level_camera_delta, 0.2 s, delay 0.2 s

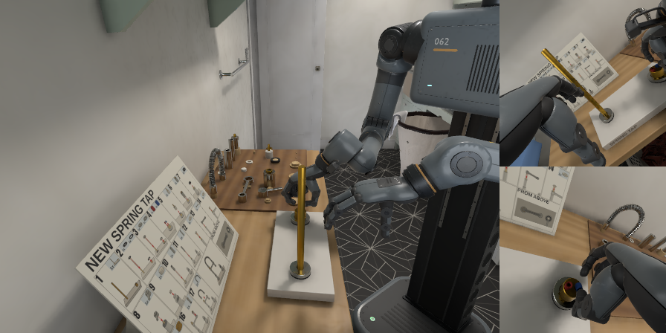R 123 495 765, -8 99 -15, -88 0 48, 12, tips 17 27 107, 26 66 109, 6 44 75, -13 40 67. L 201 385 513, -26 97 6, 94 26 -22, 96, tips 17 13 122, 29 -106 123, 6 -107 125, -18 -107 121. Base. Camera 570, -3 42 91, 100 6 0

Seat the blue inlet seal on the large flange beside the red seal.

R500509500500499500501t500500500i500500499m500500500r500500500 L500500500 B500500500
